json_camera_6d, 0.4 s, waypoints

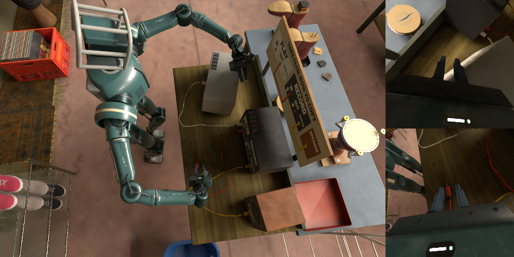R 36 203 1161, 1 -52 85, 100 1 -1, 25. L 284 -275 1224, 34 77 55, -84 51 -19, 20. Base. Camera 1215, 0 -35 -94
{"right": {"position": [0.036, 0.203, 1.161], "rotation": [0.004, -0.854, -0.520, 1.000, 0.008, -0.005], "gripper": 0.025}, "left": {"position": [0.284, -0.275, 1.224], "rotation": [0.422, 0.397, -0.815, -0.841, 0.507, -0.188], "gripper": 0.020}, "base": [0.000, 0.000, 0.000]}

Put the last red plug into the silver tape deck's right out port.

{"right": {"position": [0.027, 0.204, 1.207], "rotation": [-0.014, -0.858, -0.514, 1.000, -0.020, 0.007], "gripper": 0.025}, "left": {"position": [0.284, -0.274, 1.225], "rotation": [0.421, 0.398, -0.815, -0.842, 0.507, -0.187], "gripper": 0.020}, "base": [0.000, 0.000, 0.001]}
